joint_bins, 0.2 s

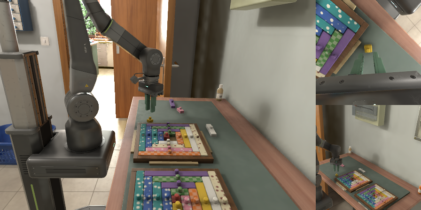R joints -26 9 117 0 55 -18, 339 65 85, 0 0 -100, -69 72 0, 22. Torso joints 501. Base. Camera 326 -776 427, 5 93 -36, 100 -4 4

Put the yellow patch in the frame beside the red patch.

128 135 133 128 117 128 51 128 128 128 128
